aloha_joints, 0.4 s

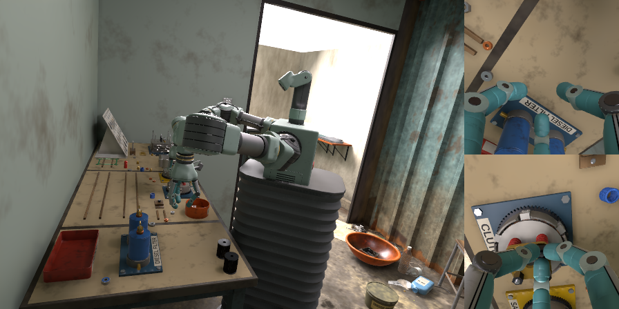R joints 100 11 -110 83 -104 88 -133, 528 -14 96, 0 0 -100, 100 -5 0, 6, tips 0 -11 146, 10 6 146, -10 6 146. L joints 122 65 -126 133 -112 91 -129, 350 309 127, 0 0 -100, -97 -25 0, 37, tips 0 27 147, 23 -13 147, -23 -13 147. Torso joints 386. Base. Camera -29 1157 550, 24 -94 -24, -95 -28 13
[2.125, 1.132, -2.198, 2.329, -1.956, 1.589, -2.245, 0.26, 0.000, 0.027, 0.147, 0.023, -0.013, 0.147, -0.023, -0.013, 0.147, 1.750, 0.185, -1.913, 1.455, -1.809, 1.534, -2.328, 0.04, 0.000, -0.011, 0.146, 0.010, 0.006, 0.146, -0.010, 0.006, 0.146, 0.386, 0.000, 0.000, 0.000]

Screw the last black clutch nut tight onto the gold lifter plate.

[2.125, 1.131, -2.198, 2.329, -1.955, 1.588, -2.246, 0.26, 0.000, 0.027, 0.147, 0.023, -0.013, 0.147, -0.023, -0.014, 0.147, 1.744, 0.188, -1.908, 1.451, -1.807, 1.536, -2.282, 0.05, 0.000, 0.006, 0.136, -0.013, -0.007, 0.130, 0.012, -0.007, 0.129, 0.386, 0.000, 0.000, 0.000]
